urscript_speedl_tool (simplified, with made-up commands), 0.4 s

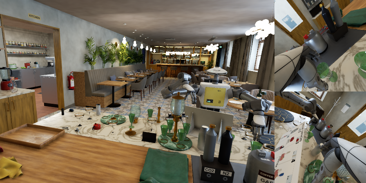R 488 367 1421, 0 100 0, 41 0 -91, 104, tips 9 -10 133, 25 112 135, 7 113 135, -11 113 131. L 850 521 1069, 0 100 0, 40 0 92, 83, tips 11 -1 134, 25 -100 135, 6 -100 135, -11 -44 71. Base. Camera 702, 1 21 98, 100 -3 0

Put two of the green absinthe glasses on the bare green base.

right: speedl(in_tool([0.000, 0.000, 0.000, 0.00, 0.00, 0.00]), a=5)
right: rq_move(0)
right: set_thumb([0.000, 0.000, 0.000])
right: set_index([0.000, 0.000, 0.000])
right: set_middle([0.000, 0.000, 0.000])
right: set_ring([0.000, 0.000, 0.000])
left: speedl(in_tool([-0.029, -0.043, 0.025, -0.01, 0.00, 0.00]), a=5)
left: rq_move(51)
left: set_thumb([0.000, 0.000, 0.000])
left: set_index([0.000, 0.000, 0.000])
left: set_middle([0.000, 0.000, 0.000])
left: set_ring([0.000, 0.000, 0.000])
set_base([0.000, 0.000, 0.000])
